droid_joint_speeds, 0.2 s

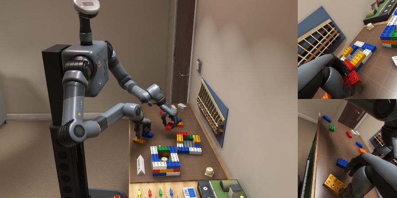R joints 4 54 -55 135 25 -53 10, 347 -58 70, 0 -1 -100, 51 86 -1, 42, tips 17 17 124, 26 76 124, 6 76 124, -13 40 67. L joints 20 30 -54 112 5 -73 52, 503 24 92, 0 0 -100, -97 25 0, 28, tips 16 -25 124, 25 -69 125, 6 -69 124, -13 -41 58. Torso joints 786. Base. Camera 478 -1283 825, -7 91 -40, 100 8 2

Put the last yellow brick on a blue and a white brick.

[-0.18, 0.03, -0.06, 0.08, -0.21, 0.05, 0.04, 0.56, 0.000, 0.000, 0.000, 0.000, 0.000, 0.000, 0.000, 0.000, 0.000, 0.000, 0.000, 0.000, 0.45, -0.83, -0.15, -0.86, -0.33, -0.28, 0.46, 0.86, 0.000, 0.000, 0.000, 0.000, 0.000, 0.000, 0.000, 0.000, 0.000, 0.000, 0.000, 0.000, 0.000, 0.000, 0.000, 0.00]
